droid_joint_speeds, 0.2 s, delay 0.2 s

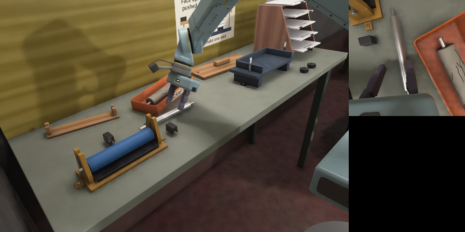R joints -28 51 -20 90 47 61 44, 613 253 46, 0 51 -86, 100 0 1, 46. Torso joints 423. Camera 65 682 410, 67 -54 -52, -66 -75 -7

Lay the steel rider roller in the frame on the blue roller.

[-0.01, 0.07, 0.02, -0.02, 0.07, -0.06, -0.01, 0.52, 0.000]
